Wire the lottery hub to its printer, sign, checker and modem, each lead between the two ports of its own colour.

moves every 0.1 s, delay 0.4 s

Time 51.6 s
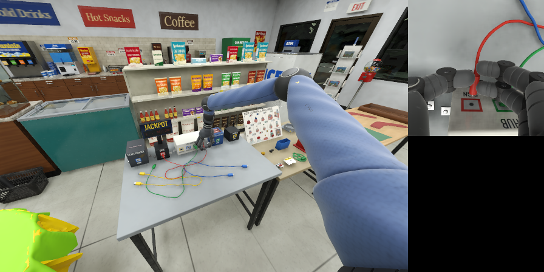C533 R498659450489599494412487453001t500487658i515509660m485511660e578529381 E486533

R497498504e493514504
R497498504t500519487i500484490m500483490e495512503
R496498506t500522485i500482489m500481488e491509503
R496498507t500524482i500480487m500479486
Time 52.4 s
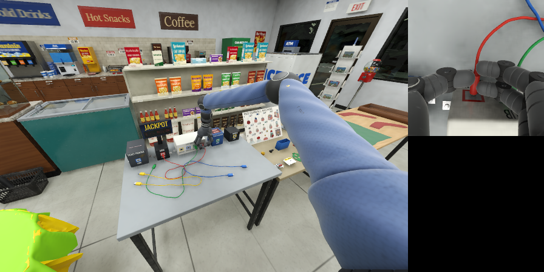C533 R496659454492599493412490454001t500487659i515509660m485511660e571533383 E486533

R498498502
R499498499
R499498498
hold
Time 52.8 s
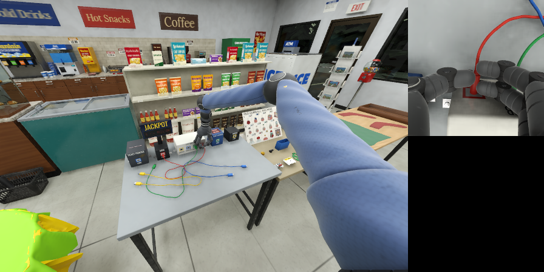C533 R496659456492599493412490454000t500488659i515510660m485511661e570534384 E486533

hold
R499498498
R500498497
hold
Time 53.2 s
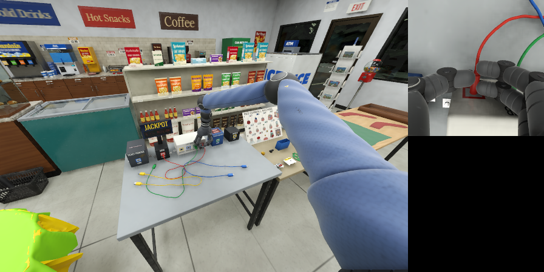C533 R496659455492599494412490454000t500487659i515509660m485511660e572533383 E486533

hold
R499498498t500522483i500482488m500480487
R499498499t500509492i500494494m500492494
Rt500494499i500509499m500507499
R500498498t500488501i500514500m500512500
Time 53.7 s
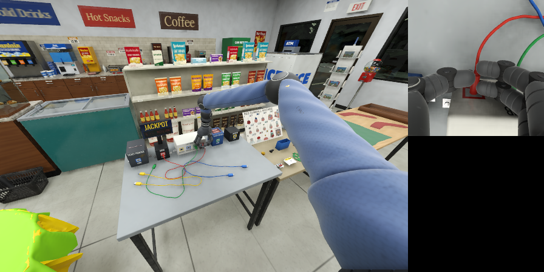C533 R496659454492599494412490454000t500487659i515509660m485511661e572533382 E486533

R500495497t500486502i500515501m500513500
R500490496t500491501i500509501m500509501
R502482493501501500500t500497499i500503500m500503500
R506476489502503500500
R513474485506509501500t500501500i500499500m500499500
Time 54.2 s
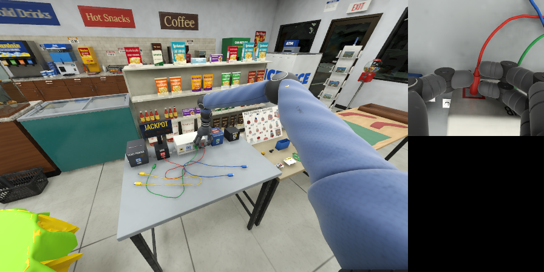C533 R496659455492599494412490454010t500483658i515515659m485516659e572533383 E486533

R518477482510514503500
R523482481513517504500e562495481
R524488481514519505500e559500480
R524494481513520506500e557507479
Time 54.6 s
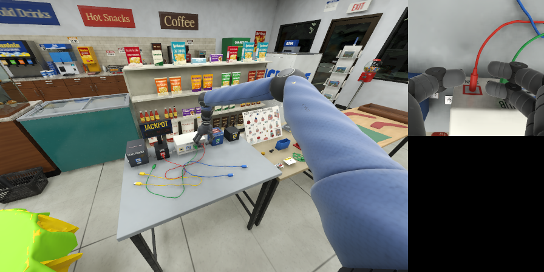C533 R498651451492600497410491457027t500474658i515524660m485524660e583528380 E486533

R525497482512520507500e552511479
R525499482511521507500e548513479
R525499482510521508500e542514480
R525500483508522508500e537513481
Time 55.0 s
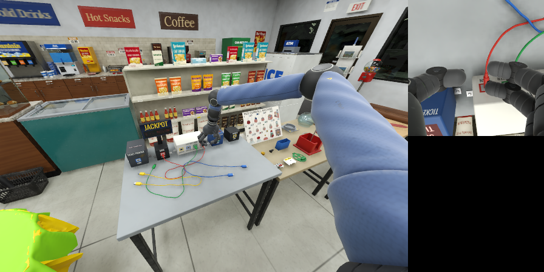C533 R508645445487597519402491481026t500475659i515523660m485523660e608527371 E486533

R526500483506522508500e532513482
R525500483503522509500e528511483
R525500484501523509500
R526499485499523508500
